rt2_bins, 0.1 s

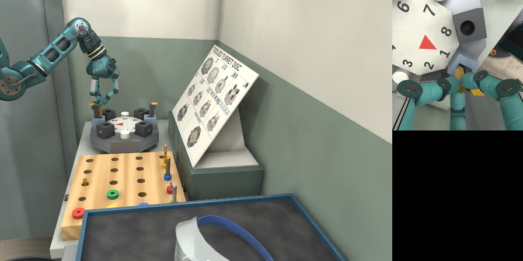R 338 243 1013, -6 -1 -100, -98 -21 6, 5, tips 0 -6 149, 12 7 151, -11 6 151. Base. Camera 636 -767 1387, 3 91 -42, 100 0 6

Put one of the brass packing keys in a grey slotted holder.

0 127 128 127 128 130 130 255 128 128 128 128 128 128 128 128 128 128 128 128
